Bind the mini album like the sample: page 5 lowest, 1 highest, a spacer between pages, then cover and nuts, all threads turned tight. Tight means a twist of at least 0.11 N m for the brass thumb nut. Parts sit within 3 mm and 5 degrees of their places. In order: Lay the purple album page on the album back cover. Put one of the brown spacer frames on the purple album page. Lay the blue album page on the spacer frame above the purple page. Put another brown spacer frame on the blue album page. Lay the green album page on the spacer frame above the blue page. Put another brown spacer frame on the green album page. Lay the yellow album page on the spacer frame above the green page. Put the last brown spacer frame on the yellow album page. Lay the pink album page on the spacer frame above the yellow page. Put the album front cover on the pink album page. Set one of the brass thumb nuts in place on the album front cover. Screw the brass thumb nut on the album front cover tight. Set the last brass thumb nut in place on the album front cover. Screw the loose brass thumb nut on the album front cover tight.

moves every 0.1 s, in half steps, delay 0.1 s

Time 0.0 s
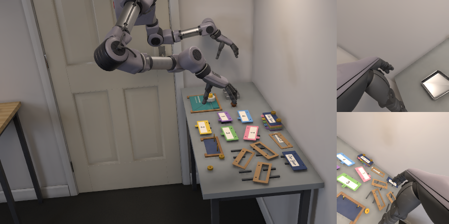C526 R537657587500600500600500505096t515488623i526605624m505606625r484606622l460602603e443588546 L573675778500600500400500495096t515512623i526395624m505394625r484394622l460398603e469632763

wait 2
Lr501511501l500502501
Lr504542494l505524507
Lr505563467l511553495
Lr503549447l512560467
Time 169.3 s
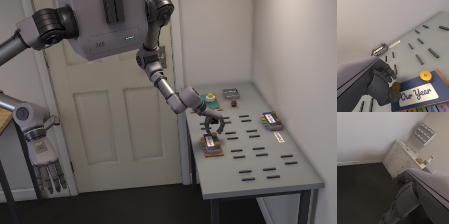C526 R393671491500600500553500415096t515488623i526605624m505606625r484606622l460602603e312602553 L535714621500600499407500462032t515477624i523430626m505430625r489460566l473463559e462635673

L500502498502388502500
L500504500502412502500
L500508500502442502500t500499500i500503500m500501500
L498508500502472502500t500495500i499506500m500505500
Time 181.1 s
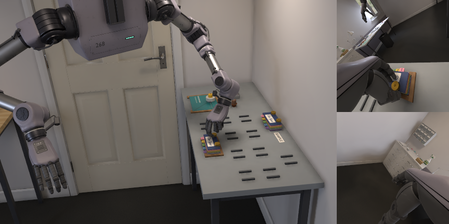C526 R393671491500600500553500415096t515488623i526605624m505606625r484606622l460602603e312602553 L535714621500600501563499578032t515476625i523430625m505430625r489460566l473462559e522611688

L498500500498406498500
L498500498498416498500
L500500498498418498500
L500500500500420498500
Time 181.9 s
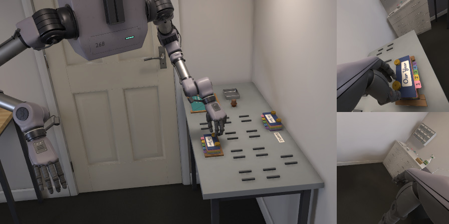C526 R393671491500600500553500415096t515488623i526605624m505606625r484606622l460602603e312602553 L535714621499600500447499585032t515476625i523430625m505430625r489460566l473462559e487617695

L500502500500414498500
L502502498500400498500
L500500498500390498500
L500500498500384498500
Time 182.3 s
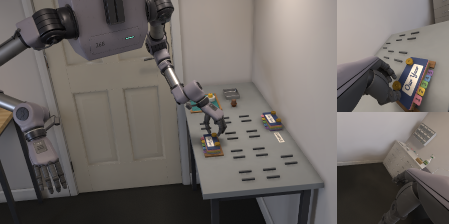C526 R393671491500600500553500415096t515488623i526605624m505606625r484606622l460602603e312602553 L535714621499600500408499539032t515476625i523430625m505430625r489460566l473462559e471625688

L500500498502384500500
L500500498502386500500
L500500498500384502500
L498502500500384502500
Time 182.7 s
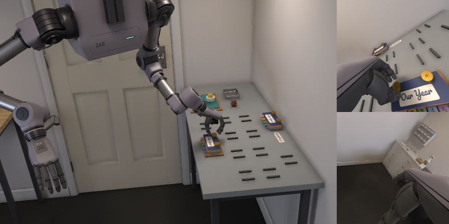C526 R393671491500600500553500415096t515488623i526605624m505606625r484606622l460602603e312602553 L535714621500600499408500460032t515476625i523430625m505430625r489460566l473462559e462637670

L500504500502402502500
L500506498502428502500t500498500i500501500m500499501
L500508500502460502500t500495500i500504500m500503501
L500506500t500494500i499508500m500507501
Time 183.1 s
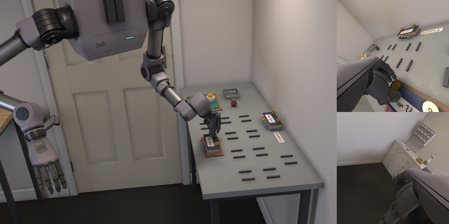C526 R393671491500600500553500415096t515488623i526605624m505606625r484606622l460602603e312602553 L535715621501600499453500412031t515476625i523430625m505429625r489460566l473462559e469645656

L500504500t500494500i499506500m500510500
Lt500499500i499506500m500506500
L500502502500510502500t500498499m500503499
L500502500500526500500t501485496i500506498m500505497r500500499l500500499
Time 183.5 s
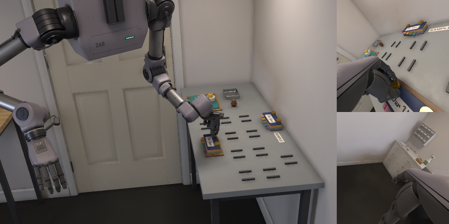C526 R393671491500600500553500415096t515488623i526605624m505606625r484606622l460602603e312602553 L535715621500600500460500408020t515472625i522437626m505437626r489460566l473462559e470646655

L498504500500554500500t503473491i499511496m500510495r500500497l500500497
L498502500500582500500t504467486i499514494m500513493
L500500502500600500500t503469487r500500497l500500498
L500500504500608500500t503469487i499515494m500514494r500500497l500500498
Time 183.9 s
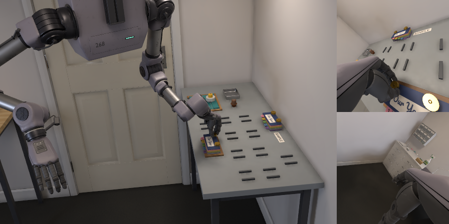C526 R393671491500600500553500415096t515488623i526605624m505606625r484606622l460602603e312602553 L535716621500600500431500427016t515469624i522439625m505438625r489460563l473462557e465643660

L500500502500606498500m500515494l500500498
L500500502498608498500r500500497l500500498
L500500502498608500500
L500500502498608500500r500499497l500499498
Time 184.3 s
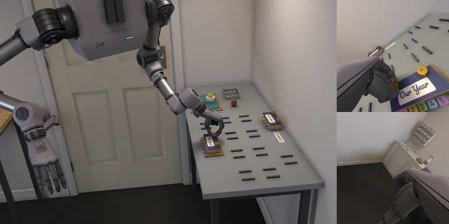C526 R393671491500600500553500415096t515488623i526605624m505606625r484606622l460602603e312602553 L535716621500600501400500493015t515469624i522439625m505438625r489460560l473462554e464633676

L500500502498602500500
L500500502498598500500
L500500500500590500500r500499499l500499499
L502500500500582500500
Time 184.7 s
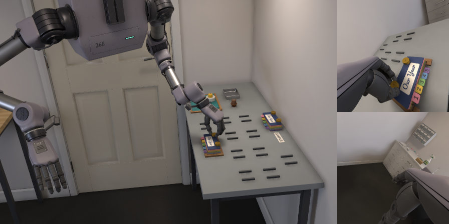C526 R393671491500600500553500415096t515488623i526605624m505606625r484606622l460602603e312602553 L535716621500600500421500561015t515469624i522439625m505438625r488459557l473461552e476623690

L502500502498578500500
L502500500498574500500r500499499l500499499
L502500500500576500500
L502500500500576502500
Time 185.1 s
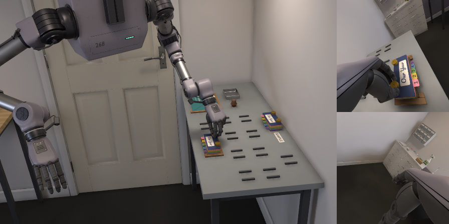C526 R393671491500600500553500415096t515488623i526605624m505606625r484606622l460602603e312602553 L535716621501600500464500593015t515469624i522439625m505438625r488458556l472460551e491616695

L502500500500580502500
L502500498500586502500
L502500498500596502500
L500500496500600502500
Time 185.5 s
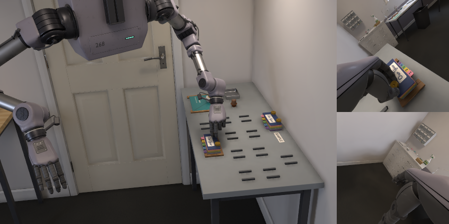C526 R393671491500600500553500415096t515488623i526605624m505606625r484606622l460602603e312602553 L535716621501600500520499598015t515469624i522439625m505438625r488457556l472460551e514610694

L500500496500600502500
L500500496500584502500
L500500498500570502500
L500500498500564502500
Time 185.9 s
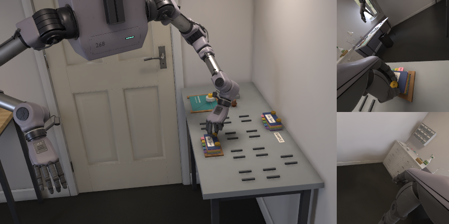C526 R393671491500600500553500415096t515488623i526605624m505606625r484606622l460602603e312602553 L535716621501600500575499566015t515469624i522439625m505438625r488457556l472460551e521615686

L500500498500562502500
L500500498500560500500
L500500498500560500500
L498500498500560500500
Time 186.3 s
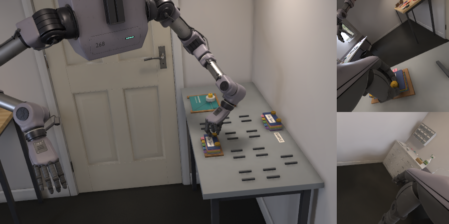C526 R393671491500600500553500415096t515488623i526605624m505606625r484606622l460602603e312602553 L535716621500600500596500528015t516469624i522439625m505439625r488457556l472460551e519624679

L498500498502554502500
L498500498502534502500
Lt500469487
hold
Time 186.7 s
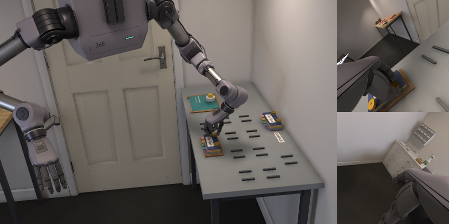C526 R393671491500600500553500415096t515488623i526605624m505606625r484606622l460602603e312602553 L535716621500600500600500495015t517469624i522439625m505439625r488457556l472460551e515632672

hold
Lt499479493i499510497m500509496
Lt500495499i500502499m500502499
Lt500501500i500499500m500499500
hold
Lm500499500
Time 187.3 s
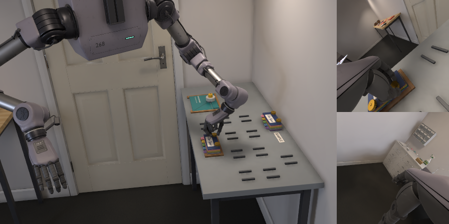C526 R393671491500600500553500415096t515488623i526605624m505606625r484606622l460602603e312602553 L535716621500600500600500494018t518471625i522437625m505438625r488457556l472460551e515632671

Lt499500500i500499500m500499500
Lt500503500i500496500m500496500
Lt499506499i501493500m500493500r500501504l500501503
Lt498506499r500501505l500501504
Lt498503500i500497500r500501505l500501504
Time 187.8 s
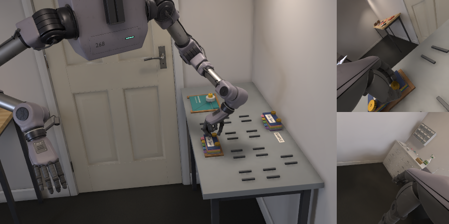C526 R393671491500600500553500415096t515488623i526605624m505606625r484606622l460602603e312602553 L535716621500600500600500494029t517476624i522432625m505432625r488458558l472460553e515632671

Lt498500500r500501505l500501504
Lr500501505l500501504
Lr500501504l500501504
hold
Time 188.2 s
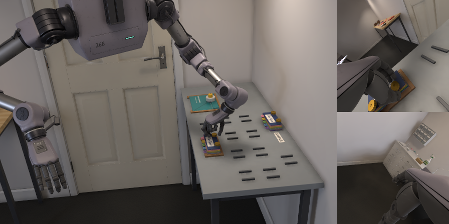C526 R393671491500600500553500415096t515488623i526605624m505606625r484606622l460602603e312602553 L535716621500600500600500494032t515477624i523430625m505430625r489459564l473462558e515632671

hold
L500494500500484498500
L500490500500466498500
L500490502500450500500
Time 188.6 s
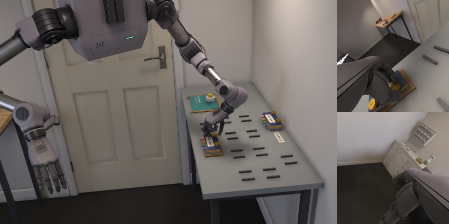C526 R393671491500600500553500415096t515488623i526605624m505606625r484606622l460602603e312602553 L535715621500600500600500501032t515477624i523430625m505430625r489460566l473462560e515631672

L500496500500442502500
L500502500498444502500
L500506500498456500500t500499500i500502500m500502500
L500506500498474500500t500495500i500505500m500505500
